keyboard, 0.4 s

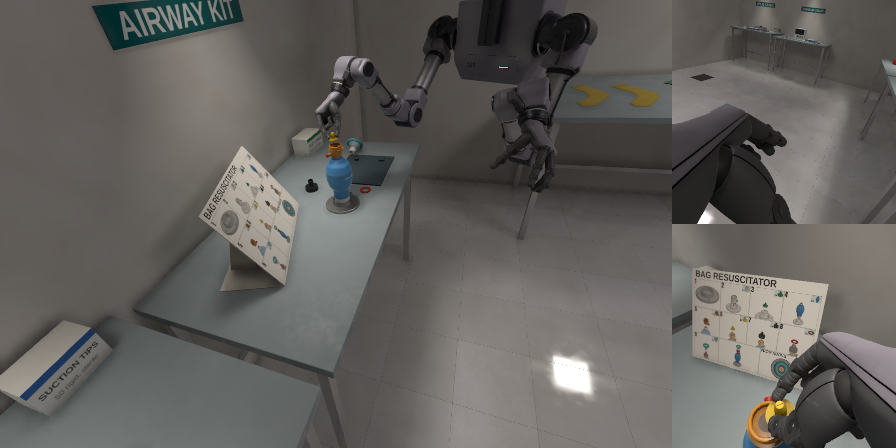R -58 384 1007, 16 83 -54, -99 16 -4, 4, tips 13 34 124, 22 61 126, 5 45 63, -12 43 56, -28 40 51. L 388 411 679, -62 74 -26, -39 0 92, 96, tips 15 12 123, 26 -105 124, 5 -106 125, -16 -106 122, -40 -102 103. Base. Camera 654, -7 60 80, 99 12 0

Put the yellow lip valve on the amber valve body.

R> d5 f7 s13 x4
